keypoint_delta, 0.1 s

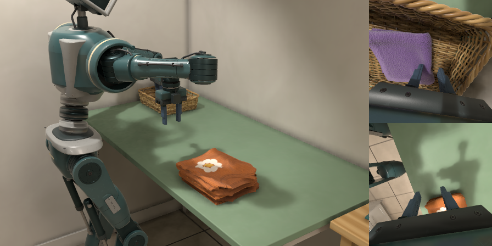R -54 598 1569, 0 100 0, 85 0 53, 50. L -138 728 2306, 10 99 7, -53 -1 84, 36. Base. Camera 1579, 0 36 93, 100 1 0

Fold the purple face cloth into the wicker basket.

R500500500 L500485500500500501500500501 B500500500
